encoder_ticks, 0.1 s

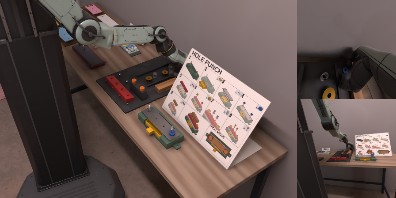R joints -101 24 50 -31 -48 54, 16 628 7, 0 0 -100, 46 89 0, 19, tips 22 30 129, 23 83 131, 8 52 89, -14 48 79. Torso joints 815. Base. Camera 1073 6 921, -70 30 -65, 39 92 0
894,2325,2613,1701,1505,2665,19,22,30,129,23,83,131,8,52,89,-14,48,79,815,0,0,2048

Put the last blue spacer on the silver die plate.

894,2328,2601,1696,1514,2672,19,22,30,129,23,83,131,8,53,89,-14,48,79,815,0,0,2048
